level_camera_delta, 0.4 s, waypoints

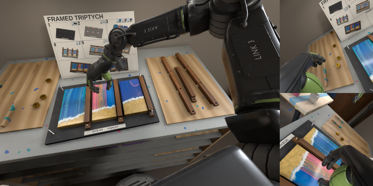R -156 405 364, 0 100 0, -97 1 -23, 28, tips 15 25 124, 24 68 125, 6 68 125, -10 40 66, -21 39 59. L -404 283 208, 0 100 1, 37 1 -93, 96, tips 15 15 122, 21 -108 123, 4 -109 124, -12 -110 120, -28 -107 100. Base. Head -23 50. Camera 497, 0 77 64, 100 0 0

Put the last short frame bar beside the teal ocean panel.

R659500549499502499500t500499500i500500500m500500500l500500500 L500500500500500500500t501499500m500500500l500499499 B500500500 E501500
